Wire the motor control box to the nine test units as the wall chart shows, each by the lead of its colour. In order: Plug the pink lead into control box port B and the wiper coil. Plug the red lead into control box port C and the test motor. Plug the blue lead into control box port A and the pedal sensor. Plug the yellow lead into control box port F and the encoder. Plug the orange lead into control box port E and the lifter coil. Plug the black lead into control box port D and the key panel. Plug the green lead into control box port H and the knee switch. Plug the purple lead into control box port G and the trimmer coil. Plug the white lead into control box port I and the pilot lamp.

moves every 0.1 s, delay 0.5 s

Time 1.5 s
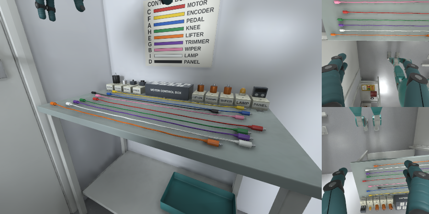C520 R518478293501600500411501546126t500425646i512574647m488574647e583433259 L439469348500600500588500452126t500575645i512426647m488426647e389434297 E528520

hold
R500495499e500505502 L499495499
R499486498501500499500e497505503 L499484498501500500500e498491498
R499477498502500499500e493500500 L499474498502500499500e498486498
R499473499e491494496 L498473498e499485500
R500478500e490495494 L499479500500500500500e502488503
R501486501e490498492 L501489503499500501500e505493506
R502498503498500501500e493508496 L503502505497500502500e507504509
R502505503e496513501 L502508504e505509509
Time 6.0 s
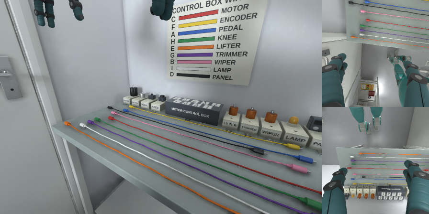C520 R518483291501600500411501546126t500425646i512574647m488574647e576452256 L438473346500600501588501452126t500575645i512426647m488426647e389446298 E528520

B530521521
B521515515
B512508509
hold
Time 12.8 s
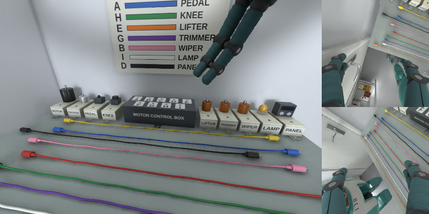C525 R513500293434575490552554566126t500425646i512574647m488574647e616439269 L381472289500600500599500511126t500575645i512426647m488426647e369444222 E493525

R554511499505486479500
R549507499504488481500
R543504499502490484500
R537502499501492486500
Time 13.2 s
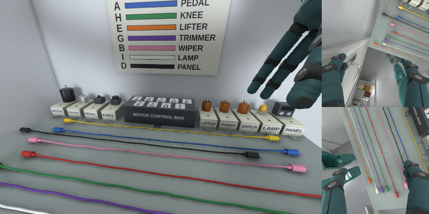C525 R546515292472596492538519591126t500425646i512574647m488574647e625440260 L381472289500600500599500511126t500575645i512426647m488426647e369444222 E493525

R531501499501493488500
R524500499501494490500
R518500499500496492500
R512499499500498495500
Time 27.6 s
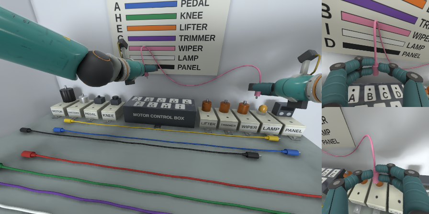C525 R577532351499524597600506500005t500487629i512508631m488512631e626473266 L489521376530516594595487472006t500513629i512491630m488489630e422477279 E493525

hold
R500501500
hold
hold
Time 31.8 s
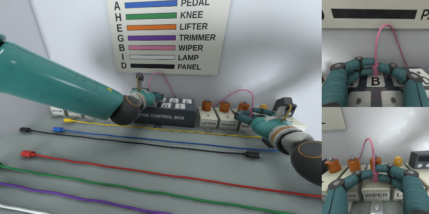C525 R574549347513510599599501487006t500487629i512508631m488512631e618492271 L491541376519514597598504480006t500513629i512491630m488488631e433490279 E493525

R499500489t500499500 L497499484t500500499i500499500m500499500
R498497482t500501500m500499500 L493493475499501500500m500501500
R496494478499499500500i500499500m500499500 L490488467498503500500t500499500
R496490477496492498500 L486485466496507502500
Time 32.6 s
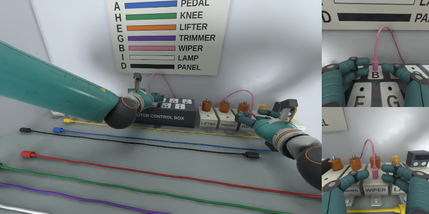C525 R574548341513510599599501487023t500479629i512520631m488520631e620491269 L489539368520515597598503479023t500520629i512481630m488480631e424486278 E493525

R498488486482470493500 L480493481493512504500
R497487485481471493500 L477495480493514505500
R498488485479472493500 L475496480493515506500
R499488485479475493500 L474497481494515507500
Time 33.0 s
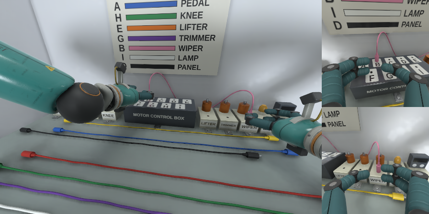C525 R572543333488524596599495514022t500480630i512519631m488519631e630474259 L483533356534524591593505464022t500520629i512481630m488481631e407472274 E493525

R499489484480479493500 L473498481494515508500
R499490481478483493500 L468499480493518511500
R503492475473488493500 L460500477491522515500
R509495470471497493500 L453504475491523520500
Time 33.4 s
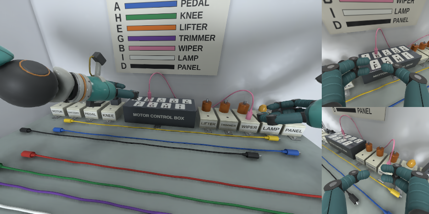C525 R569539327457546578586495550022t500480630i512519631m488519631e636459249 L475530348546534582586507449022t500520629i512481630m488481631e397465268 E493525

R513499468472508493500 L453506475491523524500e487487481
R516504468475518494500 L457508478492523526500e498481493
R518507469478525494500 L460509482492521527500
R517509470481528493500 L462511484492518528500
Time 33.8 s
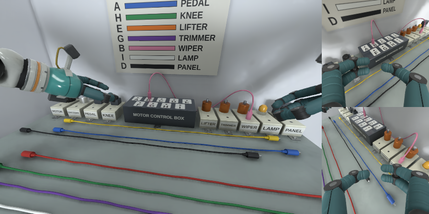C525 R569535317443573539564510576022t500480630i512519631m488519631e636449243 L461530337560550562566512426022t500520629i512481630m488481631e382458253 E493525

R516511471484529492500 L464514485491517529500
R515514473486530489500 L465517486491515530500
R513518475488530486500 L466520487491514531500e522484520
R508520479491527484500 L470523489491512530500e523492522
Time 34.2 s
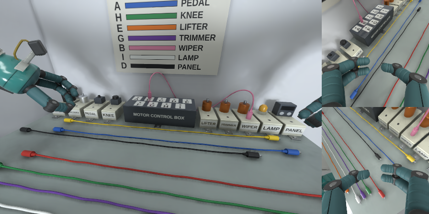C525 R575535303454588515577531556022t500480630i512519631m488519631e637446238 L441533327553577535532520407022t500520629i512481630m488481631e379451247 E493525

R504521485493522484500 L475524491492510526500e519503521
R502518490496517486500 L481524494494508521500e517508520
R500515494497511489500 L488522496495505515500
R500509498499507493500 L495513499498503509500
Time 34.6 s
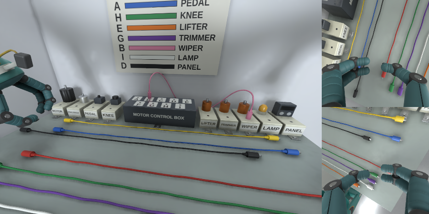C525 R582540290473596510596526512022t500480630i512519631m488519631e638446234 L424539320522596515502515401022t500520629i512481630m488481631e385445253 E493525

L499506500499501504500
R500501499 L500501500
hold
hold
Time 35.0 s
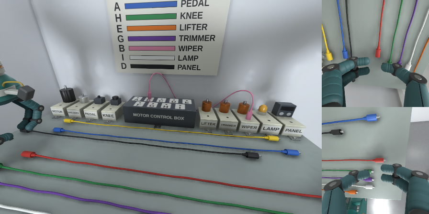C525 R585548284494600506598507483022t500480630i512519631m488519631e636448242 L414549316491599505486504401022t500520629i512481630m488481631e391447259 E493525

R500503501498489499500e497498508 L502502500
R500506502497478498500 L504504499
R499506503496471497500 L505505499
R499507503495466497500 L505505499
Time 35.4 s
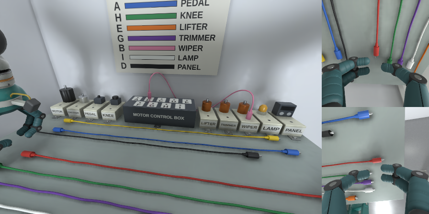C525 R585550284501600506597500477022t500480630i512519631m488519631e635449246 L412552316483598503483500401022t500520629i512481630m488481631e394448262 E493525

R499506503495464497500 L504505500
R500506502495464497500 L504505500
R499506502495463497500e492500515 L504504499
R499506502495463497500e489499517 L504504499
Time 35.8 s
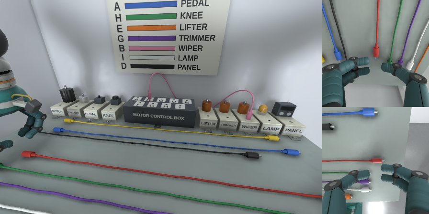C525 R585552284502600503600498498022t500480630i512519631m488519631e633449250 L413553315483598503483500401022t500520629i512481630m488481631e394448263 E493525

R499506503496464496500 L503505500
R500507502496464496500 L502505500
R500508501495463497500 L502507499
R499508501495465497500 L502507499
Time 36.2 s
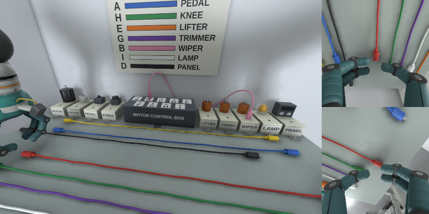C525 R585554285506600498590495543022t500480630i512519631m488519631e631450254 L415555315483598503483500401022t500520629i512481630m488481631e395449264 E493525

R499511501497474498500 L502509500
R500513501498484499500 L502512500
R500511500499493499500 L501511500
R500509500e496502507 L500508500
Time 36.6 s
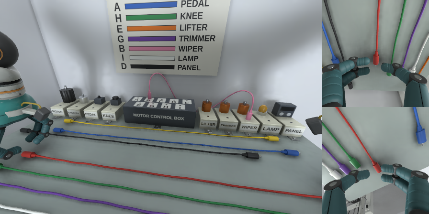C525 R585558286513599497548497588022t500480630i512519631m488519631e626451262 L416557315483598503484500401022t500520629i512481630m488481631e396451265 E493525

R500507500500500500500 L500507500500499500500
R500506500 L500507499
hold
Ri500501501
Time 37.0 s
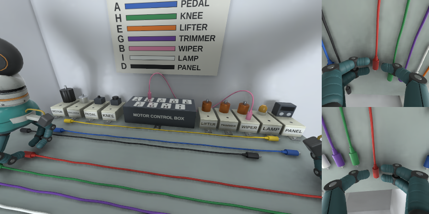C525 R584563286517599497516500599022t500480630i512519631m488519631e624453266 L417562315483598503483500401022t500520629i512481630m488481631e397454266 E493525

Ri500502502
hold
Rt500504500i500498502m500496500 Lt500496500i500503501m500504500
R501502499t500505500i500497502m500495500 L500502500t500495500i500504501m500505500
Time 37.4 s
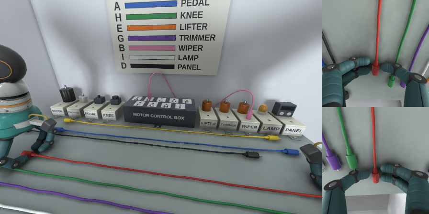C525 R585564286517598497515500599021t500480630i512518629m488519631e623454268 L417564315483598503484500401022t500520629i512481630m488481631e397455267 E493525

Rm500495500 Lm500505500
Rt500504500i500496501m500495500 Lt500496500i500504501m500505500
R501501498t500503500m500495500 Lt500497500i500504501m500505500
Rt500498500i500497502m500500499 Lt500502500m500501500
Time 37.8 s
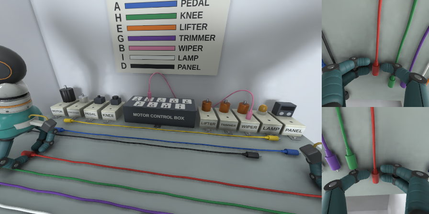C525 R585565286517599498515500599021t500480629i512518629m488519631e623454268 L417564315483599503484500401022t500520629i512481630m488481631e397455267 E493525

Ri500497502m500501500 Li500503502
Ri500497501 Li500504501m500499499
Ri500496501
Ri500496501 Li500504501
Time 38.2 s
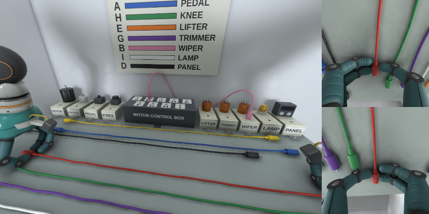C525 R585565286517599498515500599012t500485629i512514629m488514631e623454268 L417564315483599503484500401012t500515630i512486629m488486631e397455267 E493525

Li500504501
Ri500496501 Li500504501
Rt500504498i500499500m500497498 Lt500495498i500501500m500503499
Rt500511494i500495497m500492495 Lt500488494i500505496m500508496
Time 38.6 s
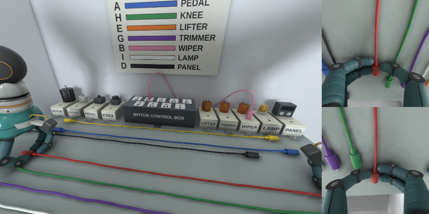C525 R585565286517599498515500599012t500483629i512511629m488514631e623454268 L417564315483599503484500401012t500517630i512489630m488487631e397455267 E493525

Rt500517490i500491494m500487493 Lt500482489i500510493m500513493
Rt500517490i500488493m500486493 Lt500482489i500512493m500514493
Lt500484490
hold
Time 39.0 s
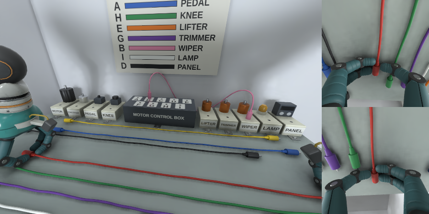C525 R585565286517599498515500599011t500483629i512508629m488514631e623454268 L417564315483599503484501401011t500518630i512493630m488486630e397455267 E493525

Li500513493m500514492
Rt500516490m500486492 Lt500484490
hold
hold
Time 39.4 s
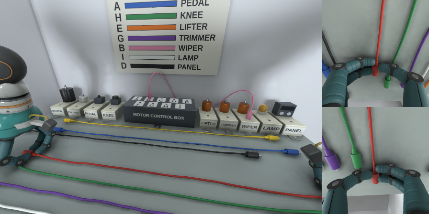C525 R585565286517599497515500599006t500487628i512508629m488512630e623454268 L417564315483599503484500401006t500513628i512492629m488488630e397455267 E493525

hold
hold
hold
hold
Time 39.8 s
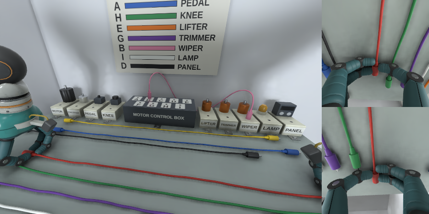C525 R585565286517599497515500599006t500487628i512508629m488512630e623454268 L417564315483599503484500401006t500513628i512492629m488488630e397455267 E493525

hold
hold
hold
hold
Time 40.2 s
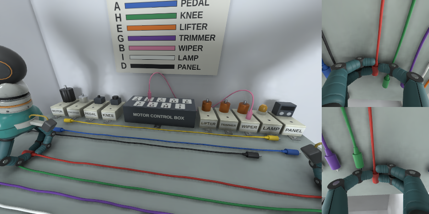C525 R585565286517599497515500599006t500487628i512508629m488512630e623454268 L417564315483599503484500401006t500513628i512492629m488488630e397455267 E493525

hold
hold
hold
hold
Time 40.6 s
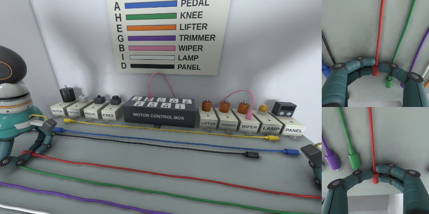C525 R585565286517599497515500599006t500487628i512508629m488512630e623454268 L417564315483599503484500401006t500513628i512492629m488488630e397455267 E493525

hold
hold
hold
hold
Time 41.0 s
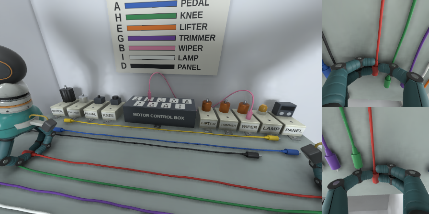C525 R585565286517599497515500599006t500487628i512508629m488512630e623454268 L417564315483599503484500401006t500513628i512492629m488488630e397455267 E493525

hold
hold
hold
hold
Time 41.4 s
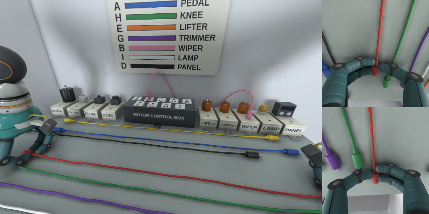C525 R585565286517599497515500599006t500487628i512508629m488512630e623454268 L417564315483599503484500401006t500513628i512492629m488488630e397455267 E493525

hold
hold
hold
hold
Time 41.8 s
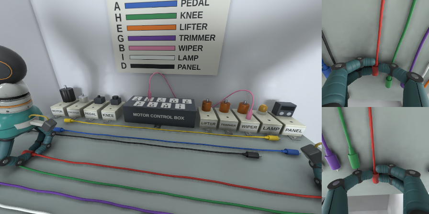C525 R585565286517599497515500599006t500487628i512508629m488512630e623454268 L417564315483599503484500401006t500513628i512492629m488488630e397455267 E493525

hold
hold
hold
hold
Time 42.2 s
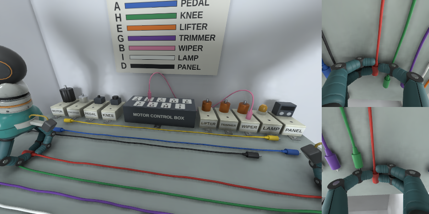C525 R585565286517599497515500599006t500487628i512508629m488512630e623454268 L417564315483599503484500401006t500513628i512492629m488488630e397455267 E493525

hold
hold
R500493500 L500496499
R498483501499502501500 L499489500
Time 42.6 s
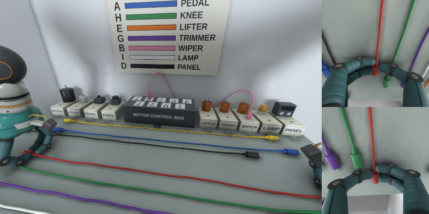C525 R585565286517599497515500599006t500487628i512508629m488512630e623454268 L417564315483599503484500401006t500513628i512492629m488488630e397455267 E493525

R492471506496508503500t500514491i500488494m500487493 L499478503500498503500t500485491i500513493m500513493
R485462510493515506500t500511494i500490496m500489495 L498471505501496505500t500489494i500510495m500511495e506480499
R477455516492520510500t500512493i500490495 L496464508502494506500e506476498
R470451519491522514500t500514492i500488494m500487494 L493459510502491505500m500511494e503476495
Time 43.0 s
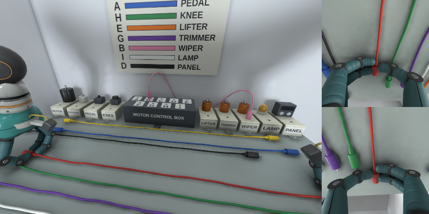C525 R585564286517599497515500599006t500487628i512508629m488512630e623453267 L417564315483599503484500401006t500513628i512492629m488488630e397455267 E493525

R466450521492521517500t500516490i500486492m500485492 L490458511504489503500t500488493i500511494e498478491
R464451522494520519500t500517489m500485491 L489456512506488501500e495478487
R463453522497518522500i500486491m500484491 L488457512509486497500e490480483
R462455523499517525500 L487458514511484493500e485483479
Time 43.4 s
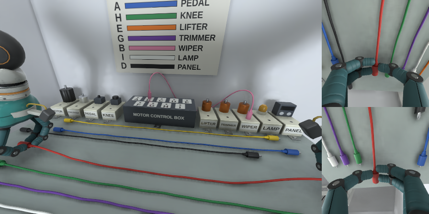C525 R581553288512599491526506596006t500487628i512509630m488512630e624448264 L416556316479598503487500401006t500513628i512492630m488488631e398450266 E493525

R461458525502516528500 L485460514513483489500e480487475
R460461527504515529500 L484460516516482486500e477490471
R459466529506515529500 L484463519518481483500e477494470
R459470532507515529500 L483467523520480480500
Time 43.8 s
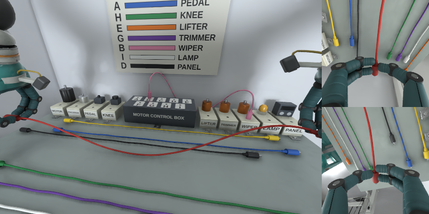C525 R565529298479596481553528580006t500487629i512508630m488512631e625442261 L412535321474596507505508400006t500513629i512492630m488488631e396438260 E493525

R460478535508515527500 L482475527521480479500
R461485537509515523500 L482483530522481478500t500487493i500512494m500512494
R462491539510516519500 L484493534523482478500t500486491i500513492m500513492
R462497541511517515500 L485502537523482477500t500484490i500514492m500514492
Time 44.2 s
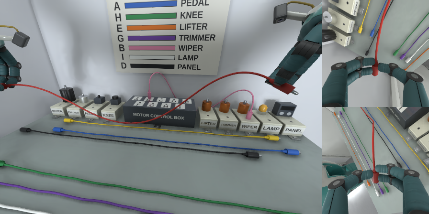C525 R549513308444583491555545570005t500487629i512508630m488512631e626443258 L407519327486597519529523407006t500513629i512492630m488488631e389433252 E493525

R462504543512520510500 L489513539523483477500t500483489i500515491m500515491
R462509546514523506500 L492522540524484478500
R463516548516526500500e458502540 L497530539524486478500
R467522548518528494500e444499544 L500534536524489479500
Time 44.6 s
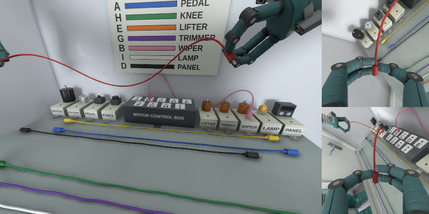C525 R529501326417552517550558564005t500487629i512508630m488512631e625449264 L399507341507586551567534433006t500513629i512492631m488488631e379438240 E493525

R473529545519529488500e435503543 L502536531522491482500
R479533541519529485500 L503537526519493485500
R485538534519528483500 L504537521517495488500
R489541528518527482500 L504536516515497490500
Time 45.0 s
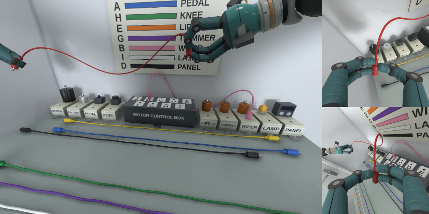C525 R513502346421535550561554558005t500487629i512508630m488512631e613454278 L395512359516559579590524464006t500513629i512492631m488488631e378450246 E493525

R492542519515523483500 L504534511511498493500
R494539512512517486500 L504530507507499495500
R497532506507510492500 L503522504t500485490i500514492m500514492
R498525502503503497500 L502517502t500488493i500511494m500511494
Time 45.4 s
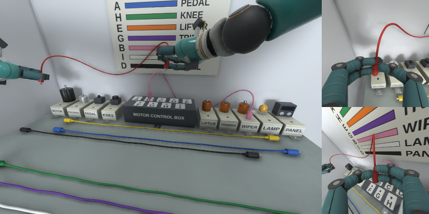C525 R504514366455527585588528538005t500487629i512508630m488512631e584459294 L396526372516529594598507481006t500513629i512492631m488488631e383471255 E493525

R500513500t500516489i500487492m500485492 L501509501
R500506499t500513492i500490494m500488494
hold
hold
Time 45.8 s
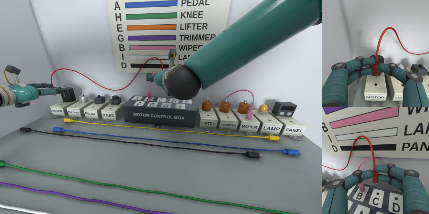C525 R502528374485516598599503514005t500487629i512508630m488512631e565472297 L397538377516514598599500484006t500513629i512492631m488488631e389484259 E493525

hold
hold
hold
hold
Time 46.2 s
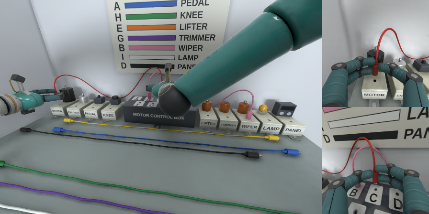C525 R502535375488514598599501512006t500487630i512508630m488512631e561478297 L397542377516514598599500484006t500513629i512492631m488488631e392489260 E493525

R500502499501501500500 L500502500500500498500
R500504498502501500500 L500504500500500496500
R499506498 L500507500500500496500
R499506499 L500507501
R500507499 L501507501
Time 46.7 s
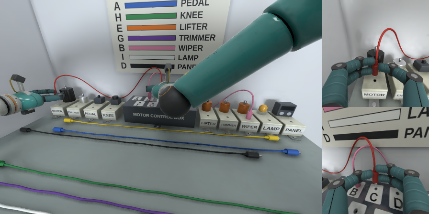C525 R502535375488514598599500512006t500487630i512508631m488512631e561478297 L397542377516514598599500484006t500513629i512492631m488488631e392489260 E493525

R501507500 L500506500
R500506500 L500506500
R500505500 L500506500
R500505500 L500505500t500487492i500512493m500512494
